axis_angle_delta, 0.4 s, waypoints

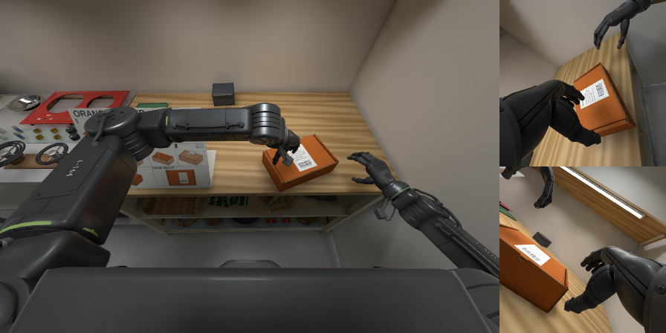R 435 -352 983, 65 26 -72, 66 27 70, 65, tips 12 0 104, 18 78 105, 3 78 106, -10 78 102, -23 78 91. L 442 -109 1045, 4 3 -100, -62 78 0, 65, tips 12 -1 105, 17 -78 106, 3 -78 106, -10 -78 102, -23 -79 90. Base. Head 0 56. Camera 124 -2 1457, 56 0 -83, 0 -100 0

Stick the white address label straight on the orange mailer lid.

done
